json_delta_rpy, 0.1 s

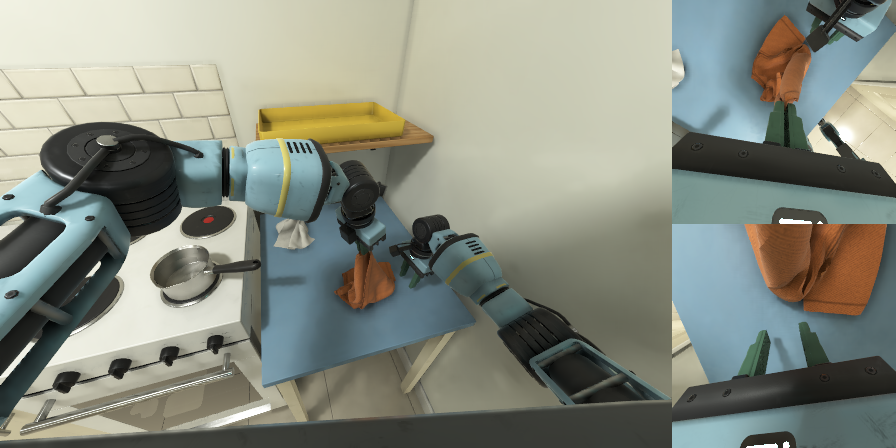R 530 -258 847, -4 10 -99, 94 35 -1, 39. L 488 -91 1041, 18 -17 -97, -82 -57 -5, 3. Base. Head -3 40. Camera 100 -4 1449, 76 -4 -64, -5 -100 0

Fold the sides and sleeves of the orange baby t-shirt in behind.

{"left": {"position": {"x": -12.1, "y": -6.7, "z": 1.6}, "rotation": {"roll": -0.2, "pitch": 0.6, "yaw": 0.4}, "grip": 0.00}}
